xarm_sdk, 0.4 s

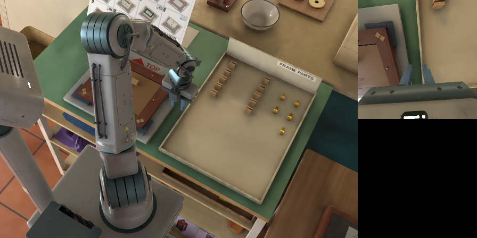R 456 54 83, -1 0 -100, -2 -100 0, 25. Base. Camera -280 -302 1319, 47 23 -85, 49 -87 4
arm.set_servo_cartesian([456.0, 54.3, 82.7, 180.0, 0.5, -1.3])
arm.set_gripper_position(193)
base.move(0.0, 0.0, 0.0)

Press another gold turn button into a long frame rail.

arm.set_servo_cartesian([496.7, -58.9, 82.6, 179.8, 0.4, -1.3])
base.move(0.0, 0.1, 0.0)
